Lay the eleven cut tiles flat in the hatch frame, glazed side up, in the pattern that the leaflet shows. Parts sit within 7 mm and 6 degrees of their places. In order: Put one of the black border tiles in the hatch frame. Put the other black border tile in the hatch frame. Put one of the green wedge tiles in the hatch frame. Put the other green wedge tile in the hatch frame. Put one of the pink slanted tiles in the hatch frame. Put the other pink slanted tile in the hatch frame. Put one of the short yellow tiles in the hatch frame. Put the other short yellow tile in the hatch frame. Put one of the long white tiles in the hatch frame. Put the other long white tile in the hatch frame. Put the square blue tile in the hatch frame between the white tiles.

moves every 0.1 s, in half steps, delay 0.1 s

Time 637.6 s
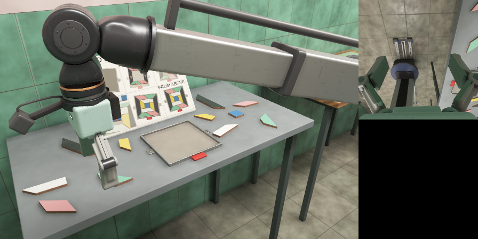C528 R465575348500600500445500584096e488525355

hold
B505500500
B517500500
B528500500
B529499501
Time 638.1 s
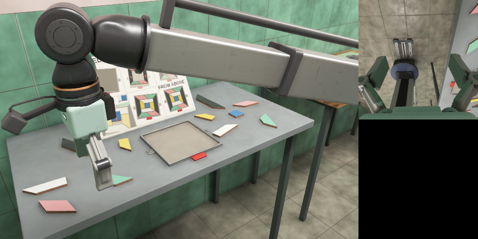C528 R462575346500600500445500584096e486525353

B518499501
hold
hold
hold
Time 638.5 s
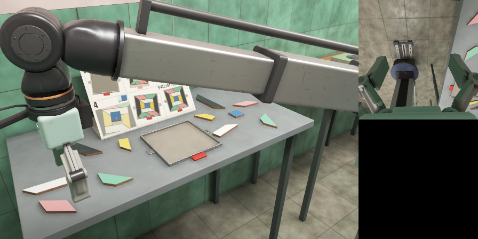C528 R456575341500600500445500583096e479525349

hold
hold
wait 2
R495506513500504500460
R489514531500508500500
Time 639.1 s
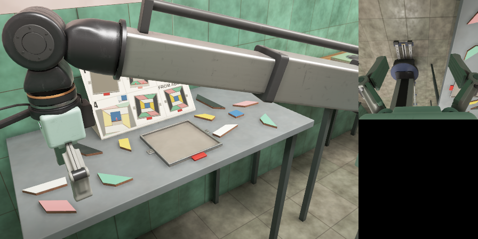C528 R456575342500600500445500583096e479525349

R474528565500518500500
R462540597500526500500
R454550623500534500500
R449556637500538500500
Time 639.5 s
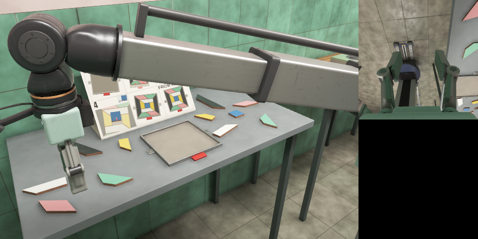C528 R453579351500600500452500588056e476528357

R446560643500540500500
R445562646500542500500
R445560646500542500500
R445560646500540500500
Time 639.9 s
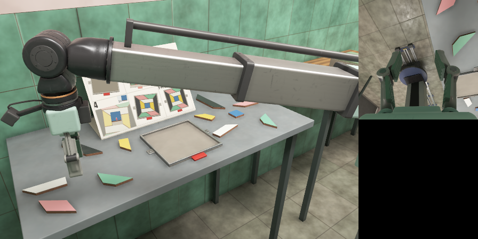C528 R444589374500600500474500596056e468537378

R445562646502540500500
R445560646502540502500
R445562646502542502500
R445560646500542502500
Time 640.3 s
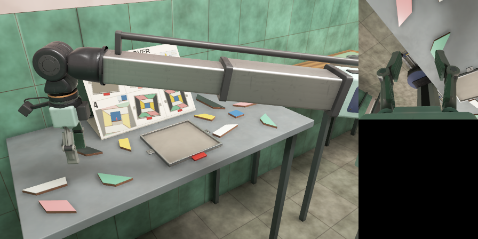C528 R434600399500600500498500600056e459546400

R443560646500540500500
R445560646500540500500
R445560646500540500500
R446562643500540500500
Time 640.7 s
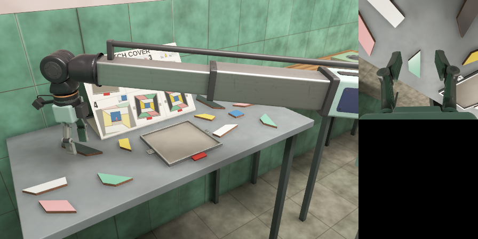C528 R425610424500600500522500598056e449555422

R447558639500538500500
R451552626502536502500
R463542599502528502500
R474528567502520500500
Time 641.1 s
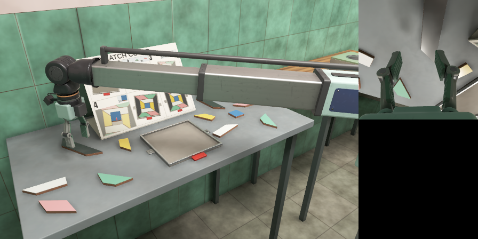C528 R417619445500600499541501591056e440564444

R488514536500510500500
hold
R499502504
hold
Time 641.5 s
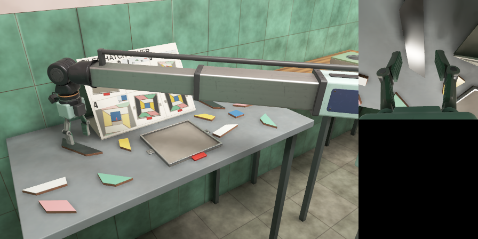C528 R412624457500600500551500586056e436568452

hold
R495518495500498500500
R492534492500496500500
R492544492
R495538495
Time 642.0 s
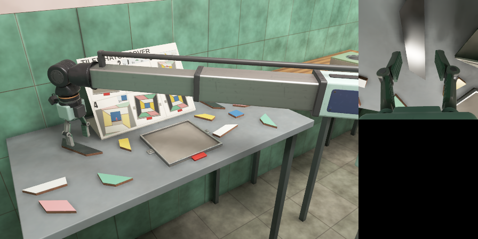C528 R412626456500600500550500586056e436570451

R498524498
R500516500
R500508500
hold
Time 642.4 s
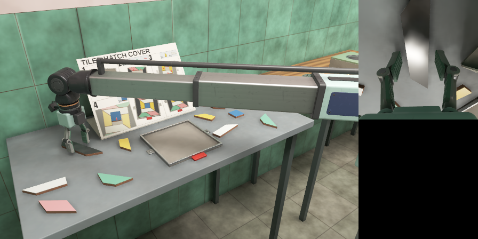C528 R411631456500600500550500587056e435574451

R500500500500500500478
hold
hold
hold
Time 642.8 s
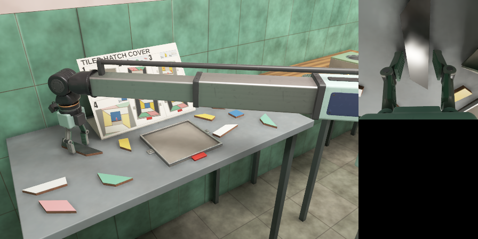C528 R411632456500600500550500587038e435575451

hold
hold
R500486500500500500496
R502470500500498500500
R510450500500488500500
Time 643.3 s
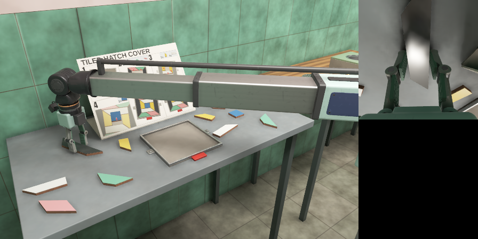C528 R411631456500600500550500587037e435575451

R527442500500474500500
R551452501500446500500
R578472499500420500500
R598488498500398500500
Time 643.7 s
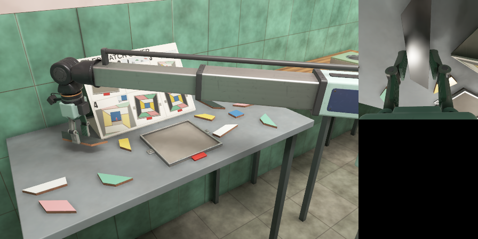C528 R416622456500600500531500595037e439567451

R610496498500386500500
R616498498500380500500
R618498498500376500500
R618498498500376500500
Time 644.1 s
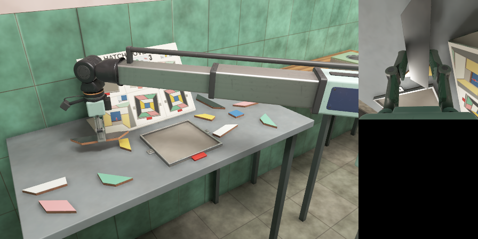C528 R432622455500600500475500597037e457566450

R619498500500376500500
R617500500500376500500
R616500498500376500500
R616504498500376500500
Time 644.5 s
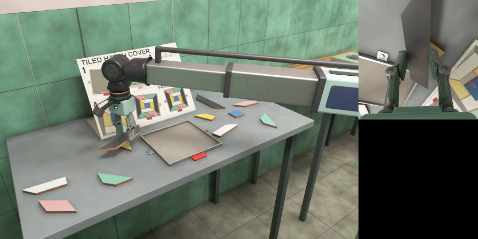C528 R455621455500600500412500547037e477566450

R616508498502376500500
R613518499502382500500
R602524497500392500500
R580524498500416498500
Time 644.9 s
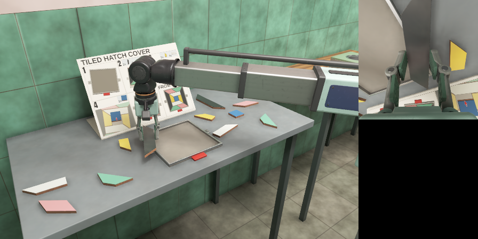C528 R475623455500600500402500478037e497567449

R555518498500440498500
R529510500500466500500
R512504499
R504500501500496500500
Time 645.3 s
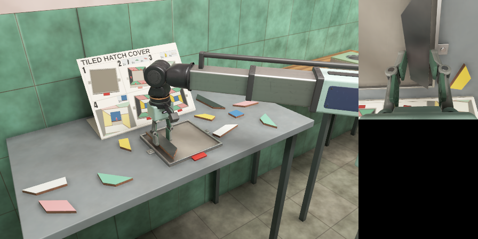C528 R484626455500600500415500447037e507570448

R500500500
R500500500
hold
R494500499
R484504500
R479506499
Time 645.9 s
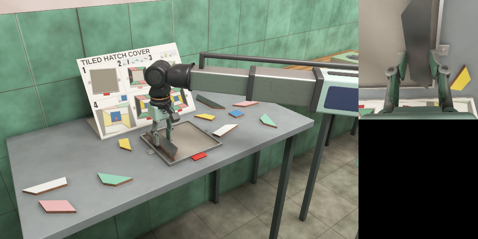C528 R484626455500600500416500446037e508570448

R485508499
R494508499
R498510500
R498510500
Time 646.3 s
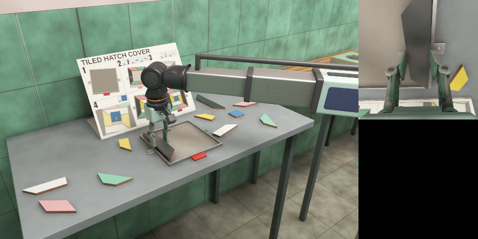C528 R481628455500600500416500446037e505572448

R498508498
hold
hold
R500500498500500500510
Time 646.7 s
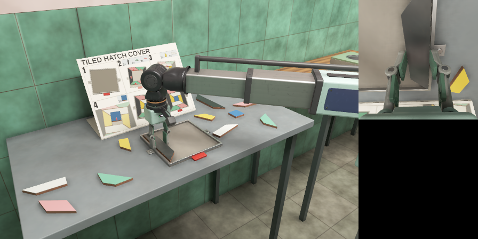C528 R481629454500600500416500446037e505573448

R500500498500500500506
hold
R500500500
hold
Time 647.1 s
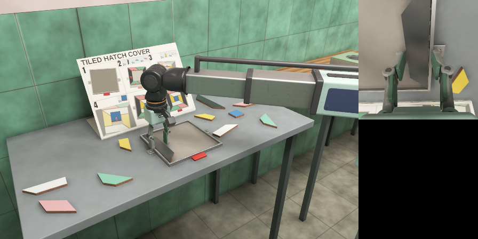C528 R481629454500600500416500446043e505573448

hold
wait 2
R503490503500502500500
R508478508500510500512
R525464527500530500500
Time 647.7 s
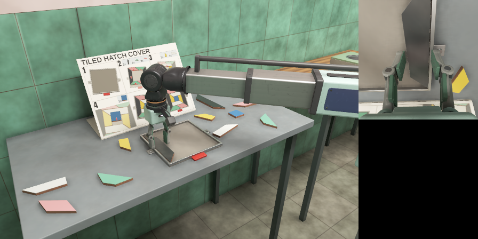C528 R481629455500600500415500447043e505573448

R544458551500556500500
R568468581500586500500
R585480604500612500500
R596492618500626500500
